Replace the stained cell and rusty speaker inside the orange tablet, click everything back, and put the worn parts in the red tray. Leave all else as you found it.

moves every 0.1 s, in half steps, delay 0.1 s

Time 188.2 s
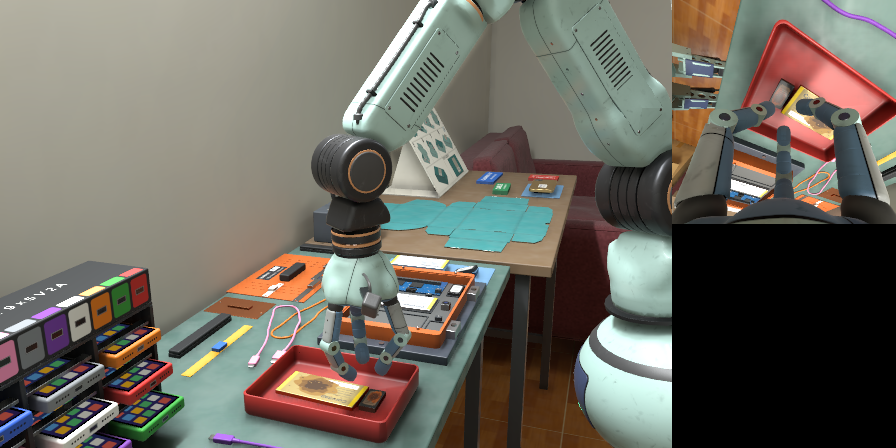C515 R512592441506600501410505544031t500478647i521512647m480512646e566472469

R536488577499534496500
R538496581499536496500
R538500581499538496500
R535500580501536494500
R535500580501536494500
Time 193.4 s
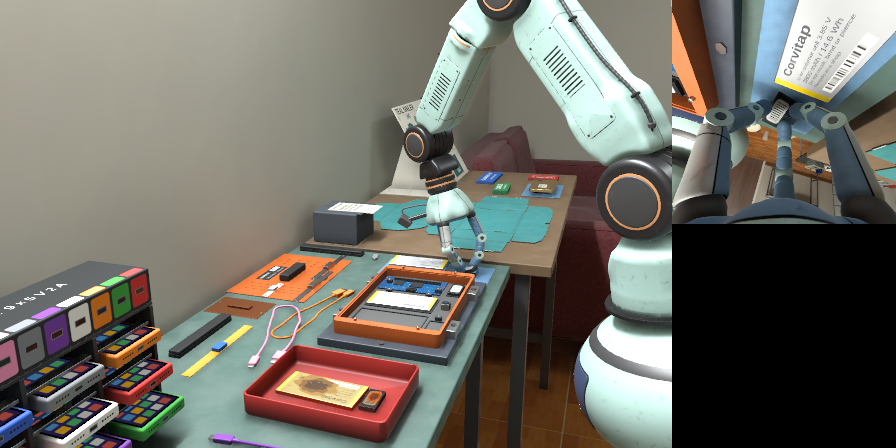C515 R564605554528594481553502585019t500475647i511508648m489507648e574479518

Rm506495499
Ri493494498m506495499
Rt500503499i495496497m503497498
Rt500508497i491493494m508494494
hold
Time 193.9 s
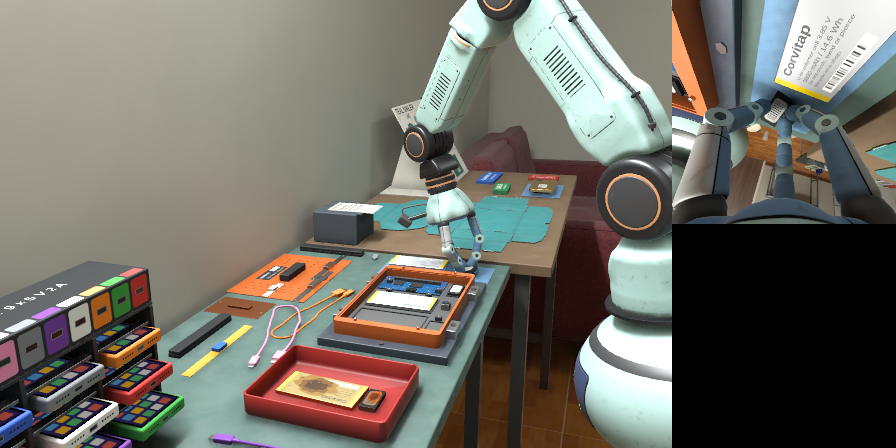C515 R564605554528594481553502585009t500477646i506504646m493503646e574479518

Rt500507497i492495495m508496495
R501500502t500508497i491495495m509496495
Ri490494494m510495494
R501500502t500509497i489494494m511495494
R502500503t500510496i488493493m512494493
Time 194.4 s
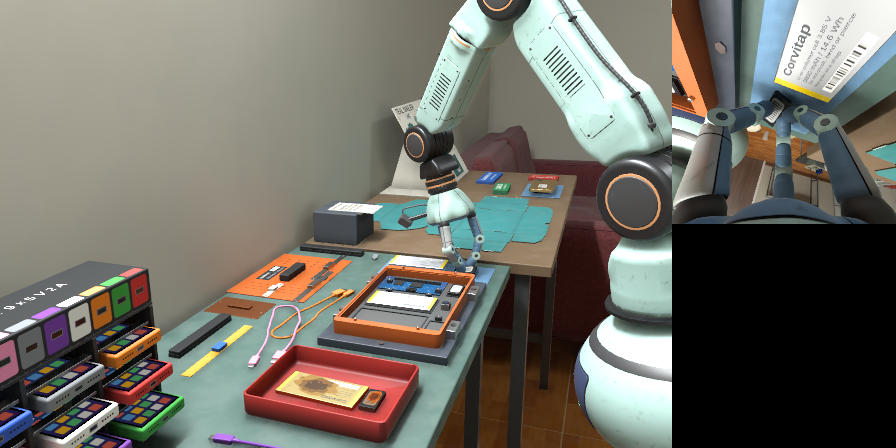C515 R564605554528594481553502585008t500477647i505503646m494503646e574479518

Rt500511496i487493492
Rt500512495i486493491m513493492
R501502502t500513494i486493490m514493491
R502502503
R502500503i486493491
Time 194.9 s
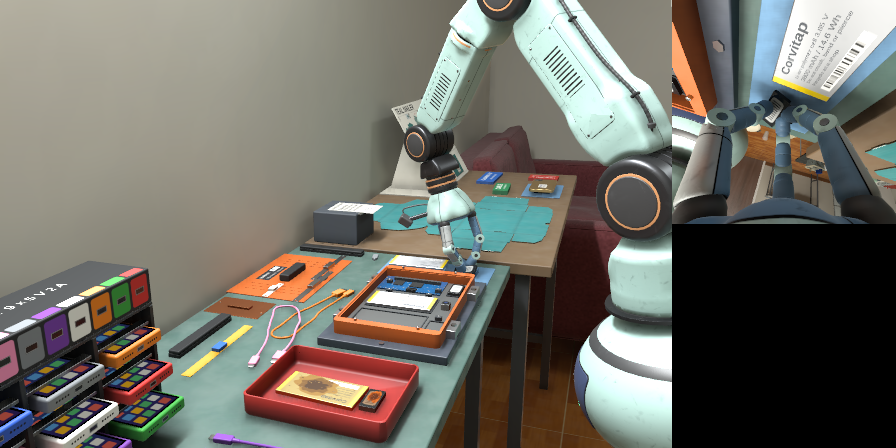C515 R565605555528594481553502585007t500477647i505502645m494502645e574479518

hold
R501496502
R500492500
R500490500t500507497i488496493m512496493
R500486500t500499501i494499497m507500497
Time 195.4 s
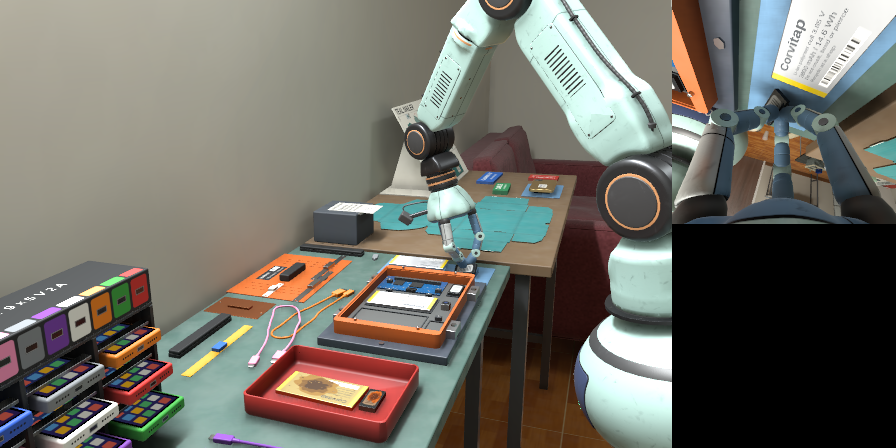C515 R565603555528594481553502585001t500486643i505500645m494500645e575478518

R500480500
R500478500
R500480500i493499497
R500488500
Rm507499497
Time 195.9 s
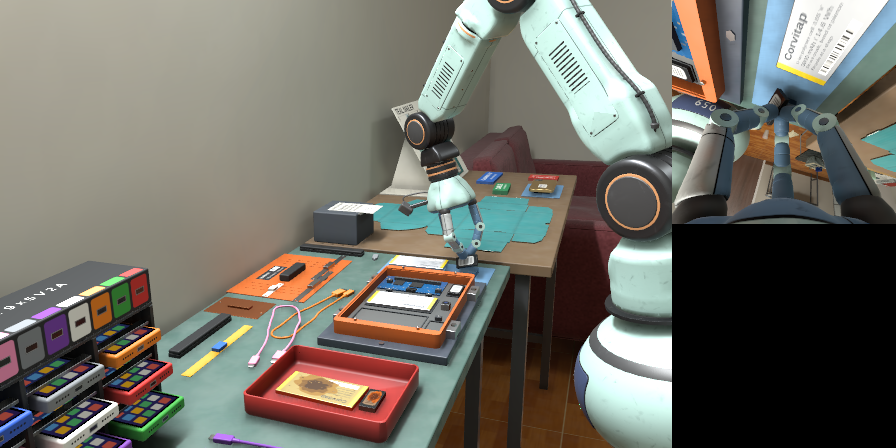C515 R565599555528594481553502585003t500484644i506500646m494500645e577476515

Rt500501500i491498496m508499496
Rt500502499i490497495m510498495
R500498500t500503499i489497494m511497495
R496488501497496499500t500501500i492498496m508499496
R488478501497490499500t500499501i493499497m507499497
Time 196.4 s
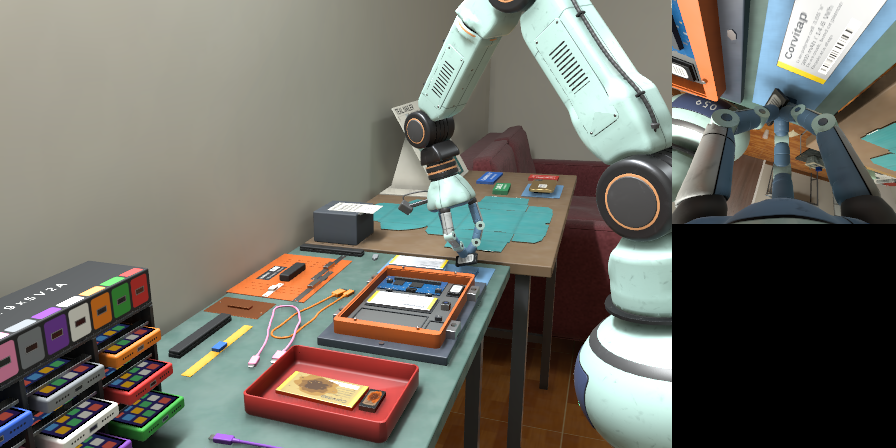C515 R564598555528594480552502585002t500485644i505500646m494500646e577476515

R477484501494480502500i492499497
R466494504491472504500m508499497
R460500505491466504500t500501500
R459500504491466504500i491498496m509498496
R459500504489466505500t500503499i489497495m510498495
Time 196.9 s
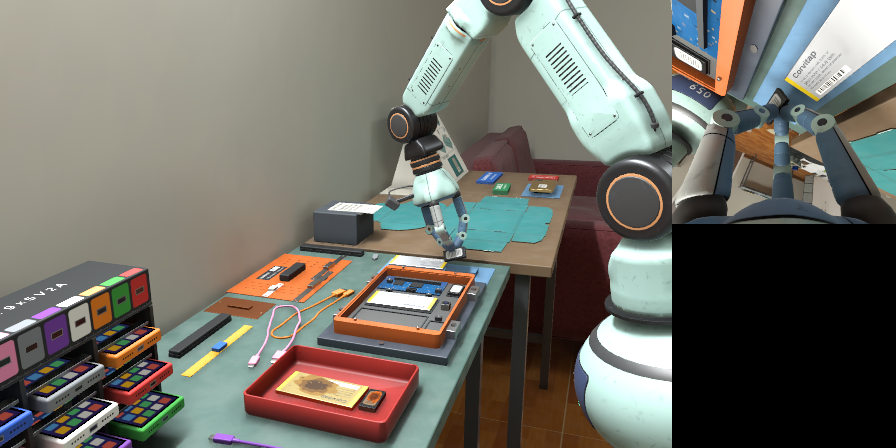C515 R555595556531593481526511596002t500485645i505500646m494500646e573478515

R459500504488466503500t500502500i491498496m509498496
R459500504488466503500
R459500504489466505500
R459500504489468505500i490497495
R459500504488468503500
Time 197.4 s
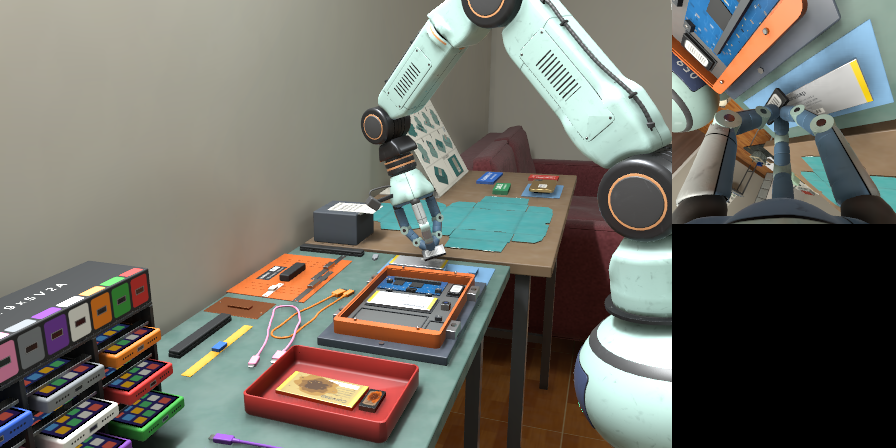C515 R543595557533592481494522597001t500486645i505500647m494500647e567482517

R461502503488466503500t500502499m510498495
R462502504489466505500
R460500505488466503500
R460500505488468503500
R459500504488468503500
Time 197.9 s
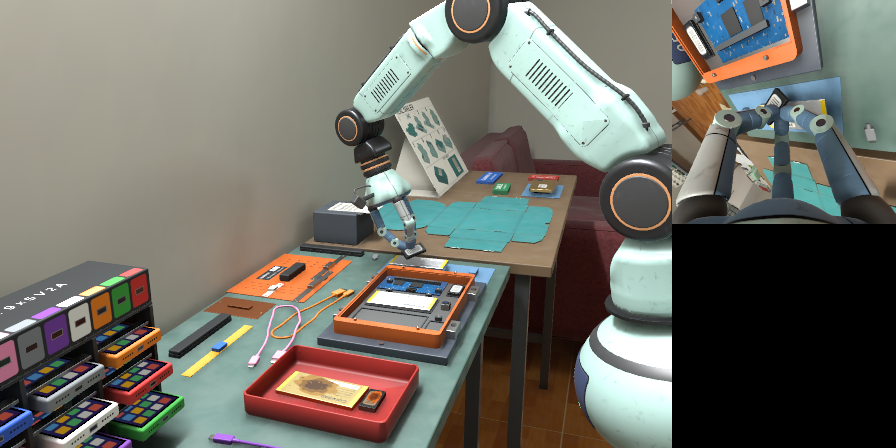C515 R534595558536591481466532589001t500486645i505500647m494500647e561488519

R461500503488466503500
R461500503488466503500
R459500504486468505500
R459500504486468505500
R460502505486468505500
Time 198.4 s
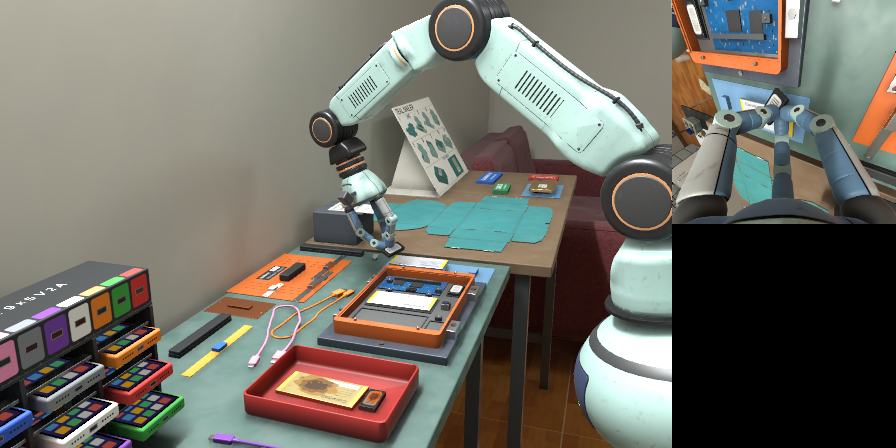C515 R523595559539590481440540569001t500486645i505500647m494500647e555495521

R459502504486468505500
R459500504486468505500
R462500504488468503500
R462502504487468502500
R463514503487470502500
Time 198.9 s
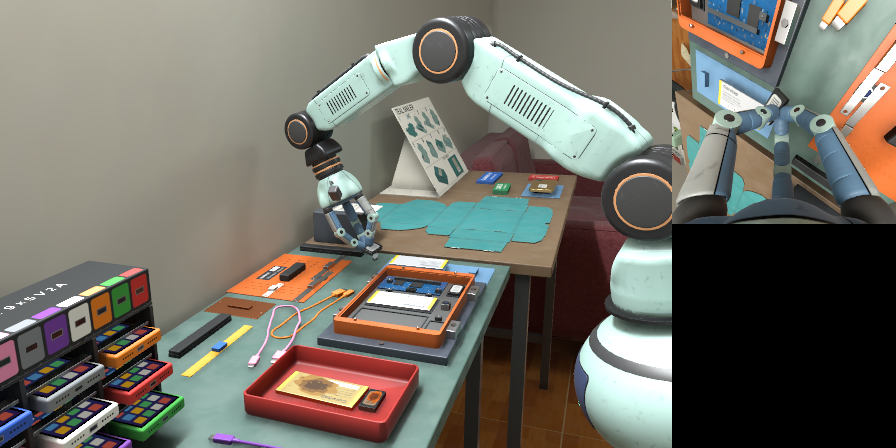C515 R512595561541589482421545542001t500486645i505500647m494500647e549504522

R471528503489476502500
R482538502494486502500
R493542500
R499534498
R500524500
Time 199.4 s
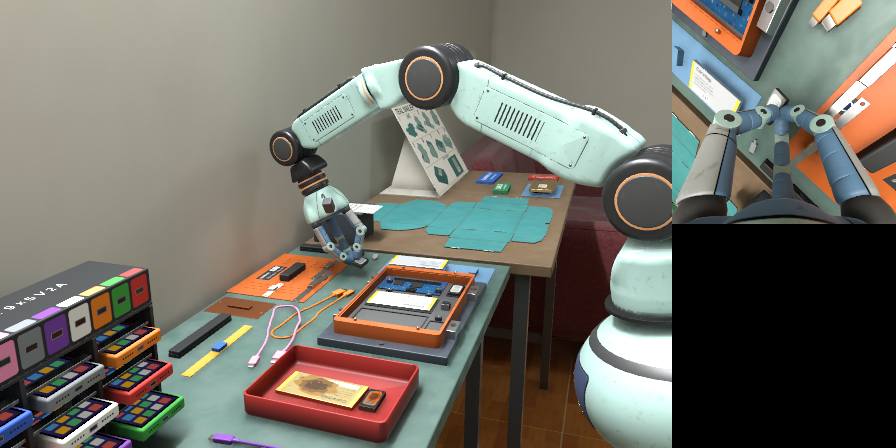C515 R508605561543589482417546530001t500486645i505500647m494500647e544513524

R500518500
R500516500m510498496
Rt500501500i495500497m506500497
R500502500t500498501i503505499m498505499
Rt500497502i509508500m492508500
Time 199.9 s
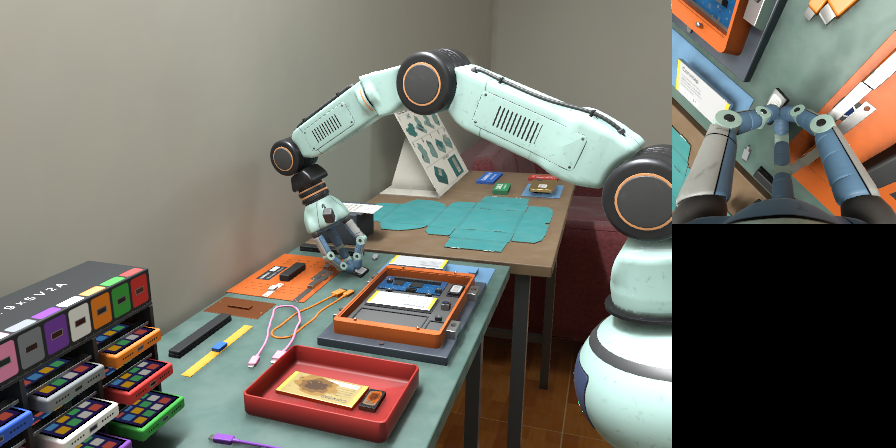C515 R508608561543589482417546530003t500486645i506501647m493501646e544515525

Rm492507500
hold
Ri504503500
Rm497502501
Rt500497500i505504501m495504501
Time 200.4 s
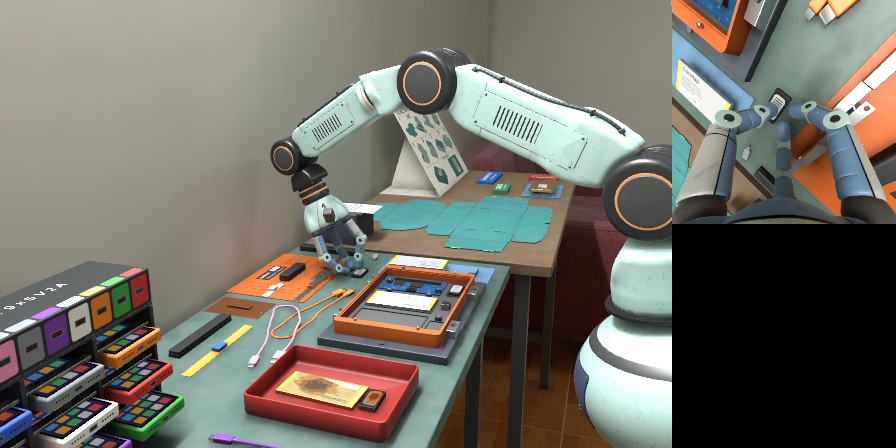C515 R508608561543589482417546530017t500483647i514508646m486507646e544514525

Ri505504501m494504501
Ri505503501m494504501
Ri504503501m495504501
Rt500497500i507504501m493505501
Ri507505501m493505502
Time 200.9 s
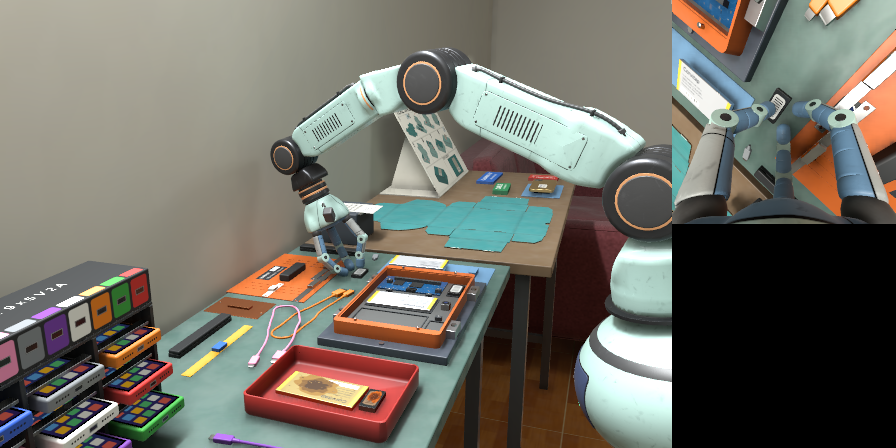C515 R508607561543589482417546530027t500479647i519510646m481510646e544514525

Rm494505502
Rm495505502
Rt500496500i506505501m493507502
Ri506505501m492507502
hold
Ri504504501m493507502
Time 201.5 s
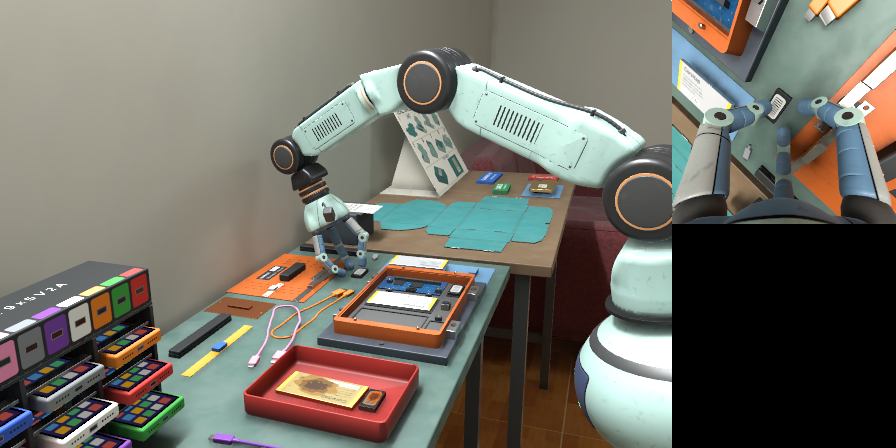C515 R508607561542589482417546531037t500474647i524513646m478512646e544514525

R500504500
R500494500
R500486500i502503502
R501486502i498500501
Ri496497500m503497500
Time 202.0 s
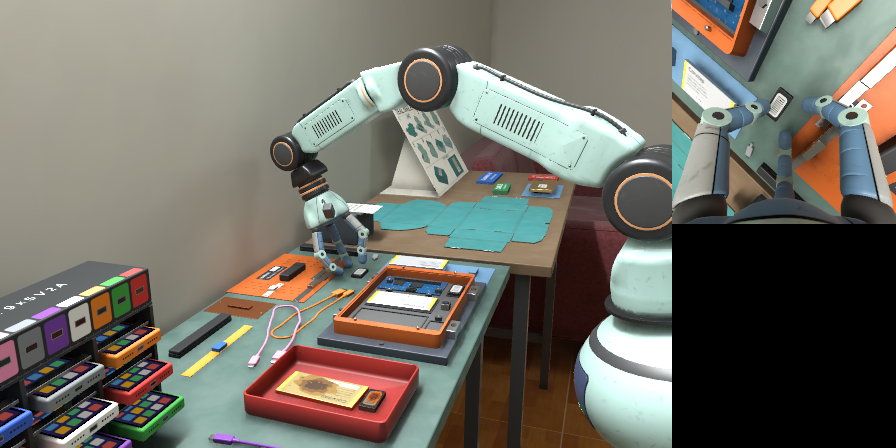C515 R508605561542589482417546531044t500474647i526516648m472518648e544513524

Rm505495499
hold
R499498498i499499499
R499488498
R500474500501500502500t500501500i499499500
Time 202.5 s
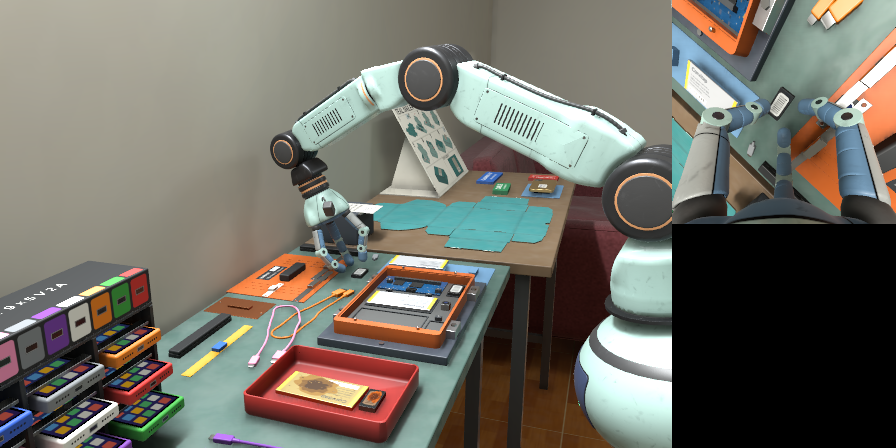C515 R508603561543589482417546530037t500474647i523513646m477514647e544513524

R504458499503500508500t500510496i488493495m512493495
R506450498506502515500t500503500i498498500m503498500
R509460496510502522500t500512495i486492493m515491493
R512480497514502527500t500497502i504502502m497502502
R512494497513504530500
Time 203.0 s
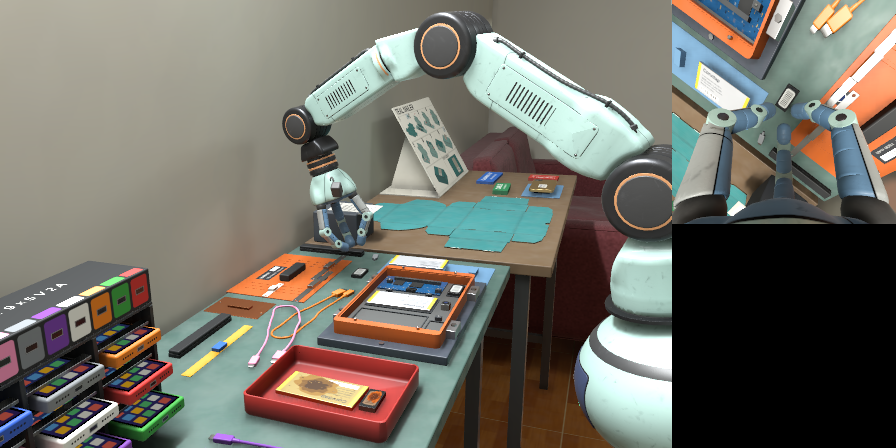C515 R509594560525596490410527535020t500481645i515509644m485509644e553496519

R511506498512504528500
R509522499513502525500
R508534497509502520500t500499500
R506536498505500511500
R503530501501500504500
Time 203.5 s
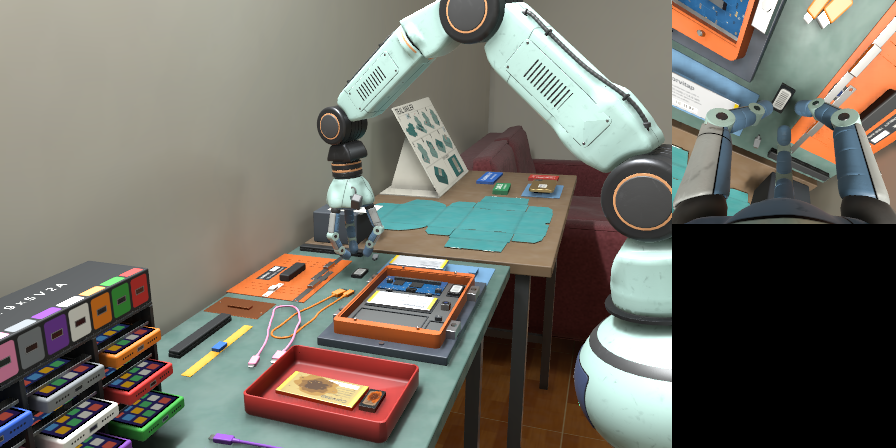C515 R511601560508600497408508538030t500477647i520511646m480512647e559487515

R498518501
hold
R500500500
hold
R500502500
R502512499
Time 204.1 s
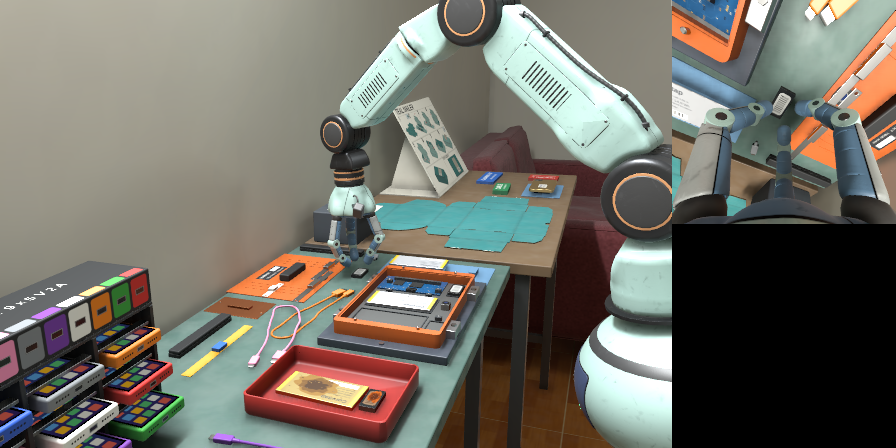C515 R511603560507600497408508538030t500477647i520511646m480512647e559488516

R503522498503498501500
R503522498
R502518499500498500500t500505500i496498500m504497500
R500510500
R498504501t500505500i496498500m504497500
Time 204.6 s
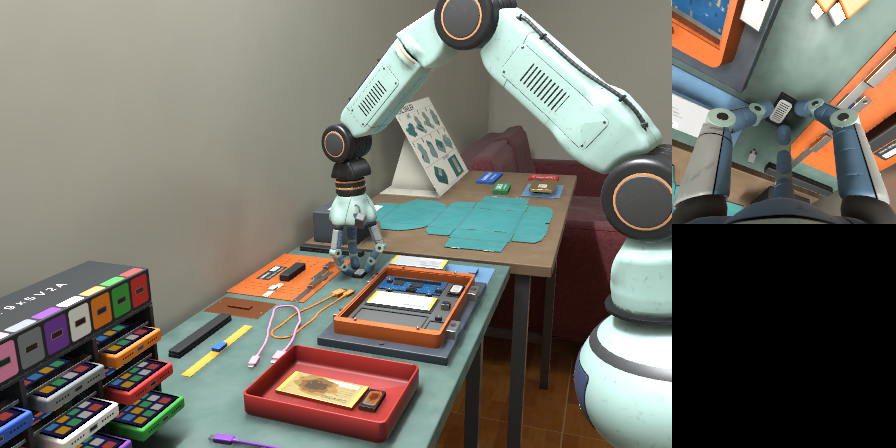C515 R511608560507600497407507537025t500479647i518510647m482510647e558490517

Rt500500499i496497500m505497500
R497502499i496497500m505497500
Ri495497500m506497500
R498500501i495497500m506496499
R498500501t500500501i495497499m506496499
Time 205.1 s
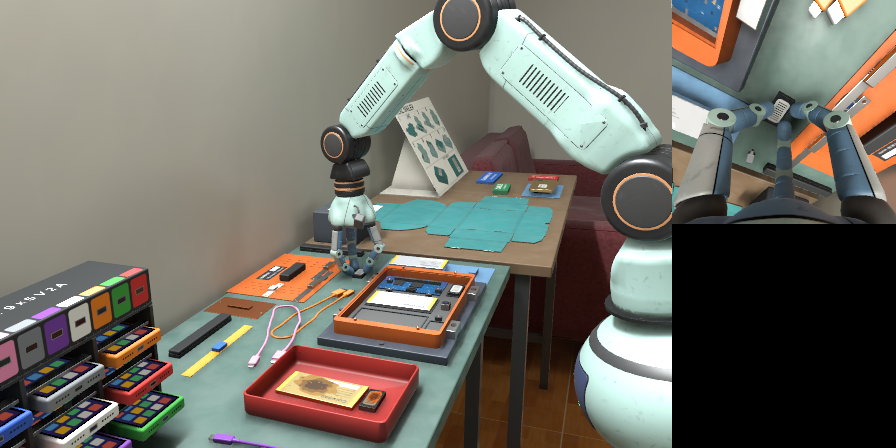C515 R511607560507600497407507537016t500479646i512507647m489507647e557490517

Rt500499500i495497499m506496499
R498502501i495497499m505497499
R498502501i496497500m505496499
R497502499i496498500
R497502499i496498500
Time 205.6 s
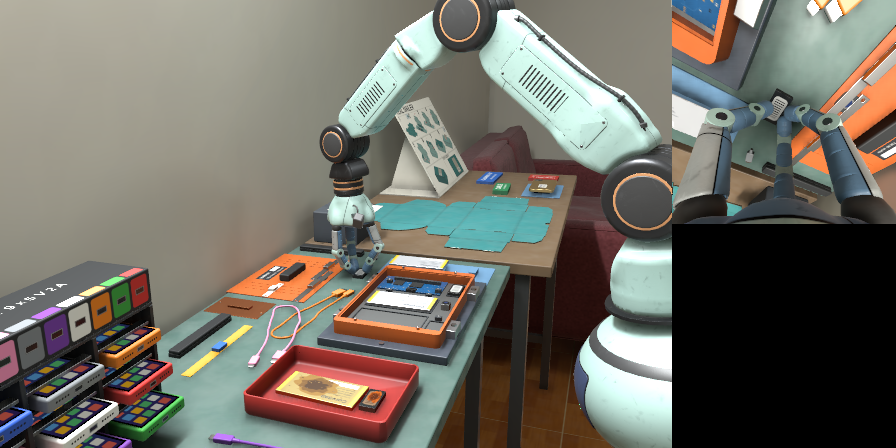C515 R510607560507600497407507537010t500477646i507504647m493503647e557490517

R498500501t500505499i494497497m507497496
R498498501t500510497i489494493m512494492
R500492500t500513495i485492489m517491489
R500488500m516491489
R500482500
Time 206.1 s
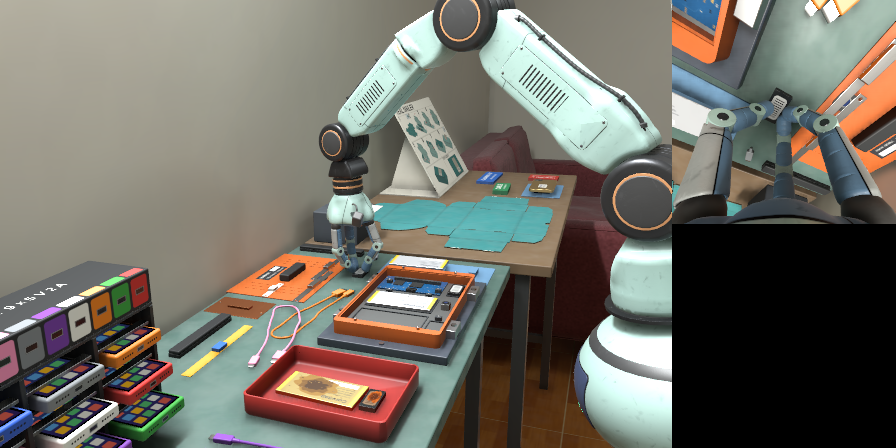C515 R510606560507600497407507537007t500478647i506503646m495503647e558490517

R500480500
R500480500
R500482500
R500488500
hold
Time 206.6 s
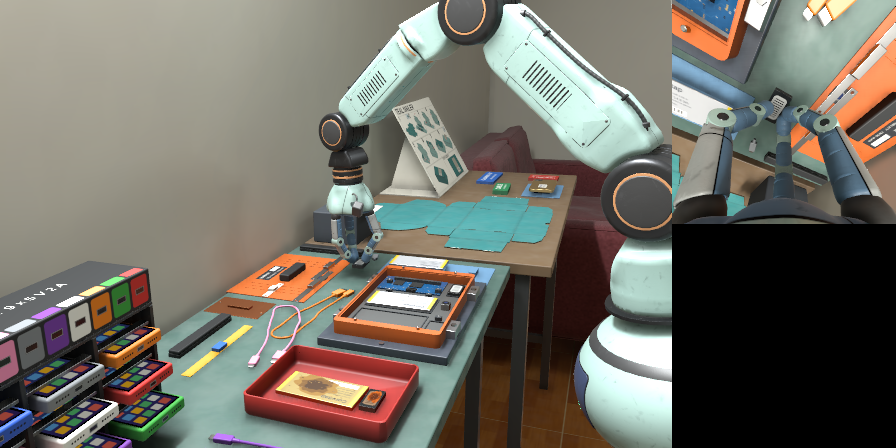C515 R510601560507600497407507537007t500478647i506503646m495503647e559488515

hold
hold
R500482500
R501462497
R506446484
R513442462
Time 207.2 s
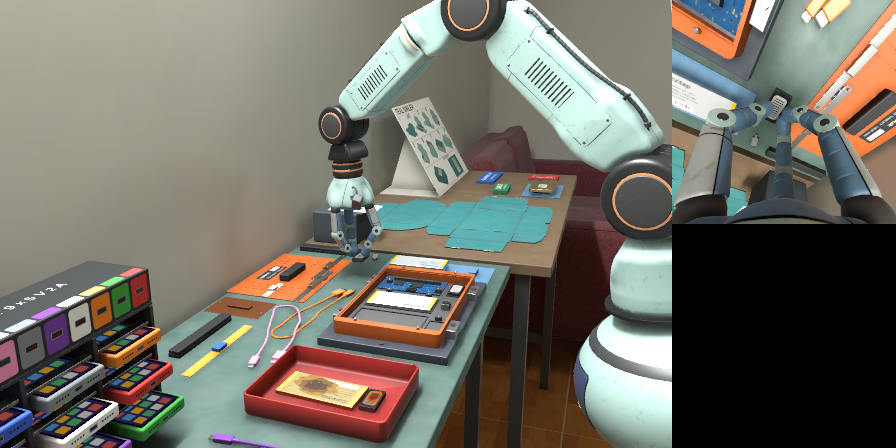C515 R510594559507600497407507537007t500478647i506503646m495503647e562484513

R523458431
R530482406
R535498396500502500500
R537500395
R535500396
